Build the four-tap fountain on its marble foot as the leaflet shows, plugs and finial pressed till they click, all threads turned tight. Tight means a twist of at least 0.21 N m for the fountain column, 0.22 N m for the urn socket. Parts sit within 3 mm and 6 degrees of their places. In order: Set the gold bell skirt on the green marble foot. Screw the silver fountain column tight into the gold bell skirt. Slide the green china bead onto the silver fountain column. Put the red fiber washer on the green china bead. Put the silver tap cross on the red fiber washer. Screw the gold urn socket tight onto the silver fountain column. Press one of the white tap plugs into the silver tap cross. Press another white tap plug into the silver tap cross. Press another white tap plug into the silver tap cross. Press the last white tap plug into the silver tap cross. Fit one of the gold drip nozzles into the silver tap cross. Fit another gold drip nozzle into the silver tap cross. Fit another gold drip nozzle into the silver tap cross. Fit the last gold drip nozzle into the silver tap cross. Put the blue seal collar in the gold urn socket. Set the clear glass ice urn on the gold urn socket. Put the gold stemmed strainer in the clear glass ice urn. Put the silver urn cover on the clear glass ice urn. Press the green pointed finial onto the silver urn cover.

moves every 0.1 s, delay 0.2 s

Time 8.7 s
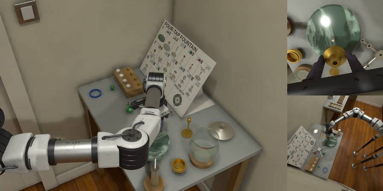C542 R509742469500600500448500586056e490668382

R481504490e500503487
R484507492e500502491
R491508495
R497506499
R500505500
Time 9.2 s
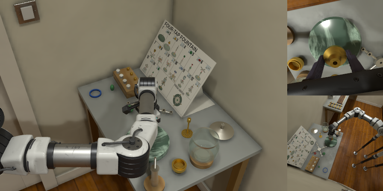C542 R500744465500600500448500585056e490669377

R500505500
R500503500
R500501500
hold
hold
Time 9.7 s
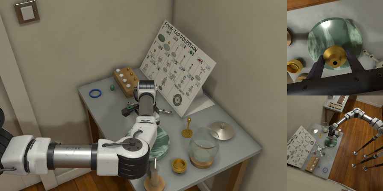C542 R500747465500600500448500586056e490671377

R500509500
R500518500
R500522500
R500520500
R499515500
R500508500
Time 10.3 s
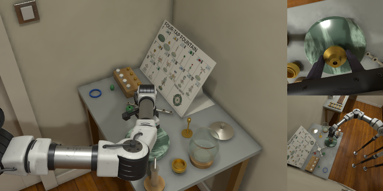C542 R501753465500600500448500586056e489674378

hold
hold
R500501500500500500514
hold
hold
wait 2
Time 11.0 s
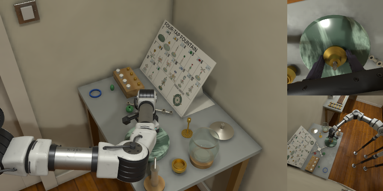C542 R500758465500600501448500586056e489676378

hold
R500499500
R500489500
R500476499
R501464495
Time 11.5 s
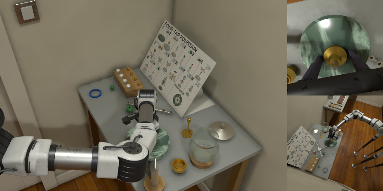C542 R500758465500600500448500586070e489676378

R502459487500500500477
R504458474
R505460461
R507463454
R507467450e490485452
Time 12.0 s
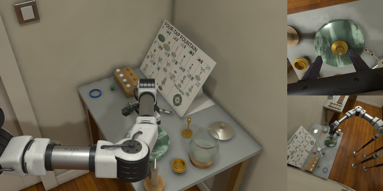C542 R501740459500600500448500585070e490666370

R507470449
R507471448
R507475449
R507482452
R505498464
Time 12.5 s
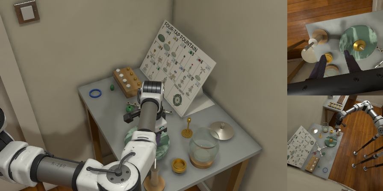C542 R505722432501600501448500585047e484656344

R503510477
R501510490
R500504497
hold
hold
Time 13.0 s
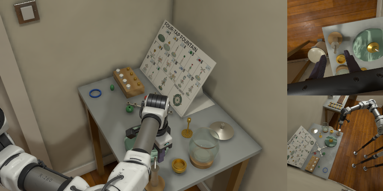C542 R507720416500600500448500585047e477655331

R500515500
R500529501500501501500
R500538501
R500539501
R499535500
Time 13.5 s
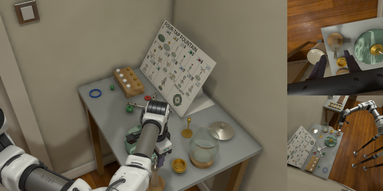C542 R507728416499600500449499586047e477658331

R499528500
R500516500
R500506500
hold
hold
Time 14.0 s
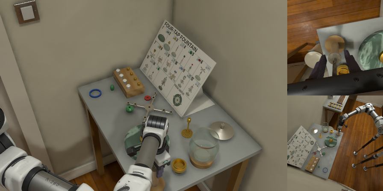C542 R507743416499600500449499586047e478666332

R500499500500500500491
hold
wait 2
R500500500500500500491
hold
R500500500500500500491
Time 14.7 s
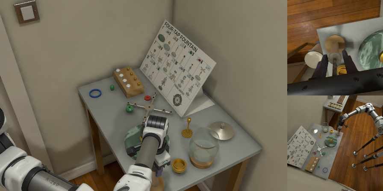C542 R507743416499600500449499586038e478666332

hold
hold
hold
R500491500
R500481501
R500476508500499500500
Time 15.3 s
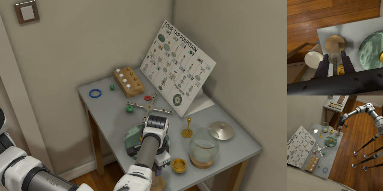C542 R507743416499600500449499586031e478666332

R499475518500497500500
R499477532500495500500e513493526
R498480545500494500500e517497537
R497482553500493500500
R497482556500491499500
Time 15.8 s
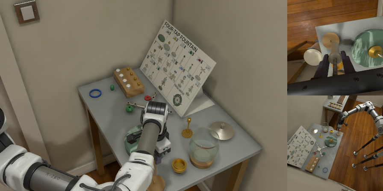C542 R507731424499600500445499584031e481661338

R497482556500491499500
R497481555500491500500
R497484550500493500500
R497488544501494499500
R498496533501496499500
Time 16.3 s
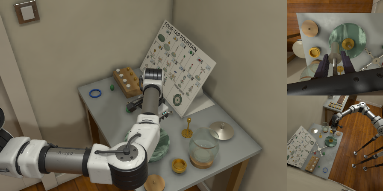C542 R505722453499600499433500574031e489658365

R499503521500498500500
R499505510500499500500
hold
hold
hold
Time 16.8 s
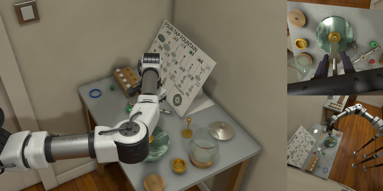C542 R504721469500600500428500570031e490658380

R496500495
R491501491
R491504491
R494506494
R497507497
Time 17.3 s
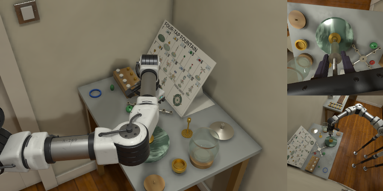C542 R502721467500600500428500570031e490658377

R499506498
R500505499
R500505500
hold
hold
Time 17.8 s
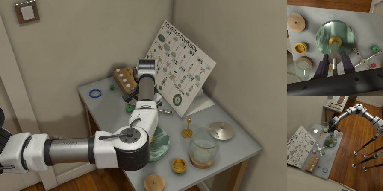C542 R500725465500600500428500570031e490659376

hold
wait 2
R500503500
R500506500
R500505500
hold
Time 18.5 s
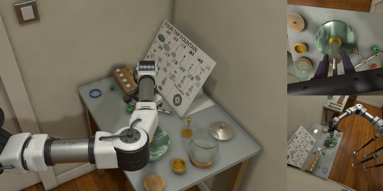C542 R500726465500600500428500570031e490660376

hold
R500499501500524500500
R500499501500548500500
R500499501501558500500
R500499501501559499500
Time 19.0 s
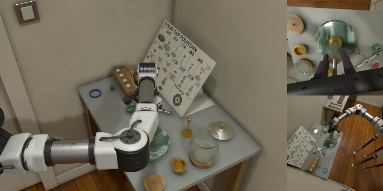C542 R501728465500600500438500579031e490661376

R500499501500559499500
R500499501500559500500e500502500
R500499502501559500500
R500499502501559499500
R501499502501559499500
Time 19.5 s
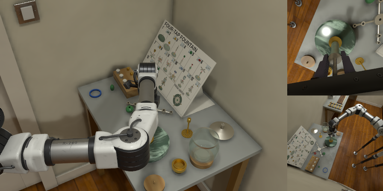C542 R501728465500600500540500592031e490660376

R501499502501559499500
R501499502501559499500
R501499501501559499500
R501499501500559499500
R502499501500559499500
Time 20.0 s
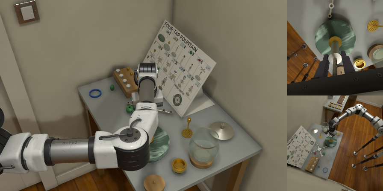C542 R500728465499600500600501507031e490659376

R502499501500559498500
R502499501500559498500
R502499501500559498500
R502499501500559498500e500499501
R502499500499559499500
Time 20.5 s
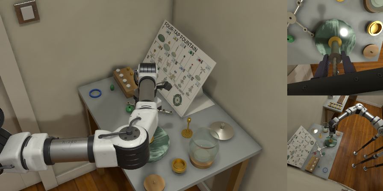C542 R500728465499600500552501415031e490658376

R501499500499559499500
R501499500499560499500
R501499500499560499500
R501499500500559500500
R501499500500555500500
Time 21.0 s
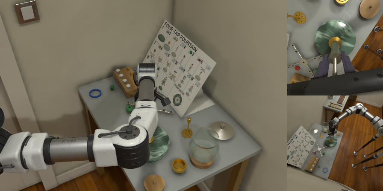C542 R500728465500600500448500414031e490657376

R500499500500534500500
R500499500500513500500
hold
hold
R500500500500499500510
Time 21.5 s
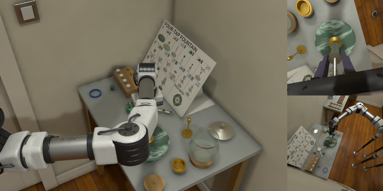C542 R500728465500600500404500473031e490655376

hold
R500500500500500500500
hold
hold
hold
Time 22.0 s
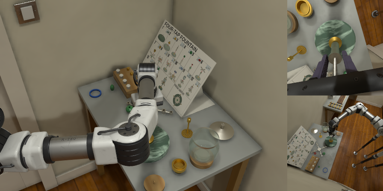C542 R500728465500600500404500473041e490655376

R500500500500496500500
R500500500500476500500
R500500500500455500500
R500500500500445500500
R501500500499444500500
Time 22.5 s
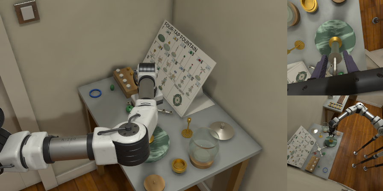C542 R500728465500600500413500450041e490655376

R501500500499443500500
R500500500500443500500e500505498
R500500500500443500500
R500500500500443500500
R500500500500443500500
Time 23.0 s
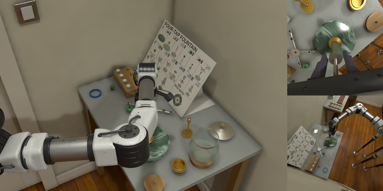C542 R501728465500600500500500400041e490657376

R500500500500443501500
R500500500499443501500
R500500500499443500500
R500500500500443500500
R500500500500443500500
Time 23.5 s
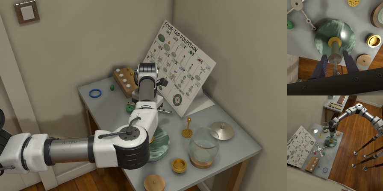C542 R501728465500600500588500452041e490658376

R500500500500444500500
R500500500500444500500
R500500500500443501500
R500500500500443501500
R500500500500443500500
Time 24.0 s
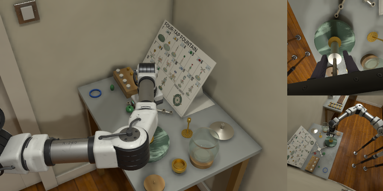C542 R501728465500600500585500553041e490659376

R500500500500443500500
R500500501500443500500
R500500501499443500500
R500500500499443500500e500504500
R501500500500447500491
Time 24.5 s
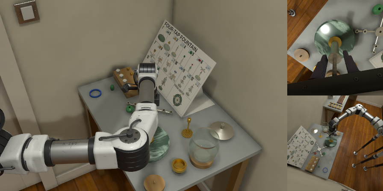C542 R501728465500600500495500600041e490660376

R501500499500467500500
R500500500500488500500
hold
hold
R500500500500500500491
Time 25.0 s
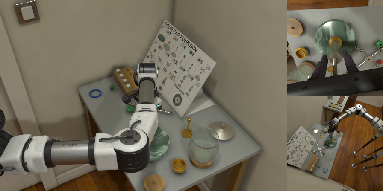C542 R501728465500600500438500578033e490661375

hold
hold
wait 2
R500500500500524500500
R500500500500547500500
R500500500500556500500
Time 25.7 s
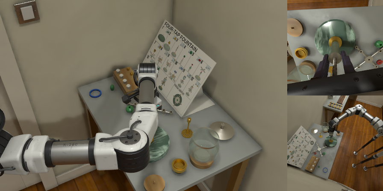C542 R501728465500600500441500581031e490661376

R500500500500557500500
R500500501500557500500
R500500501500557500500
R500500501501557500500
R500500501501557499500
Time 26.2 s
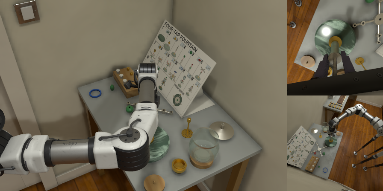C542 R501728465500600500540500592031e490660376

R500500502500557499500
R500500502501557499500
R501500502501557499500
R501500502501557499500
R501500502501557499500e500500500
